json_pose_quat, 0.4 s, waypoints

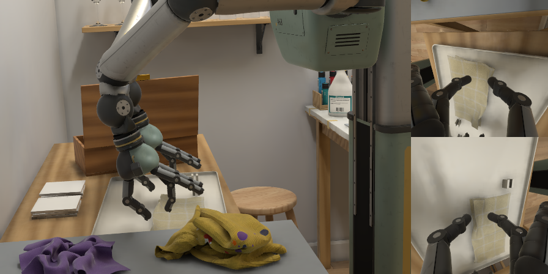R 453 -75 60, -29 6 -96, -94 16 29, 30, tips 0 -25 145, 23 103 129, 0 23 146, -23 103 129. L 492 134 61, -31 6 -95, 93 -17 -31, 30, tips 0 25 145, 23 -103 129, 0 -23 147, -23 -102 130. Base. Camera 666 1471 511, -21 -95 -22, -97 22 -5
{"right": {"position": [0.453, -0.075, 0.060], "rotation": [0.093, 0.637, -0.756, -0.116], "gripper": 0.030, "thumb": [0.000, -0.025, 0.145], "index": [0.023, 0.103, 0.129], "middle": [0.000, 0.023, 0.146], "ring": [-0.023, 0.103, 0.129]}, "left": {"position": [0.492, 0.134, 0.061], "rotation": [0.123, -0.759, -0.632, 0.100], "gripper": 0.030, "thumb": [0.000, 0.025, 0.145], "index": [0.023, -0.103, 0.129], "middle": [0.000, -0.023, 0.147], "ring": [-0.023, -0.102, 0.130]}, "base": [0.000, 0.000, 0.000]}

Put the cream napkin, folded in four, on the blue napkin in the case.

{"right": {"position": [0.450, -0.075, 0.089], "rotation": [0.063, 0.641, -0.760, -0.081], "thumb": [0.000, -0.026, 0.144], "index": [0.023, 0.102, 0.129]}, "left": {"position": [0.490, 0.135, 0.090], "rotation": [0.087, -0.763, -0.637, 0.069], "gripper": 0.031, "ring": [-0.023, -0.103, 0.129]}}
